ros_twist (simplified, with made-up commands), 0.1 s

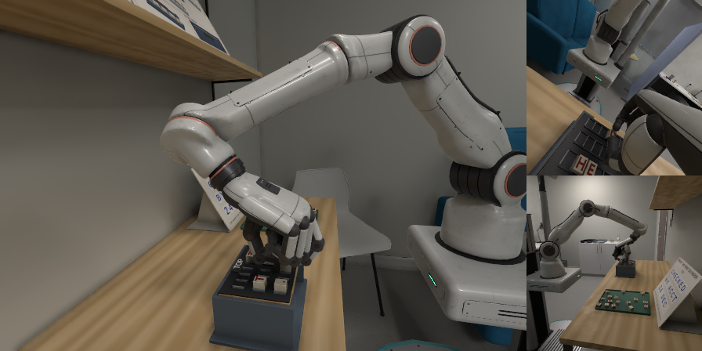R 488 255 99, -6 -4 -100, -100 -1 6, 4, tips 25 48 155, 25 83 157, 9 64 89, -14 60 80, -31 59 72. Base. Camera 418 679 379, 24 -94 -24, -97 -24 -3

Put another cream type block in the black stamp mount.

twist: {linear: {x: 0.000, y: -0.001, z: 0.011}, angular: {x: 0.00, y: 0.00, z: 0.00}}
gripper: {position: 0.002}
thumb: {thumb_x: 0.000, thumb_y: -0.040, thumb_z: 0.030}
index: {index_x: -0.010, index_y: 0.030, index_z: 0.020}
middle: {middle_x: 0.000, middle_y: 0.000, middle_z: 0.000}
ring: {ring_x: 0.000, ring_y: 0.000, ring_z: 0.000}
little: {little_x: 0.000, little_y: 0.000, little_z: 0.000}
cmd_vel: {linear: {x: 0.000, y: 0.000}, angular: {z: 0.00}}
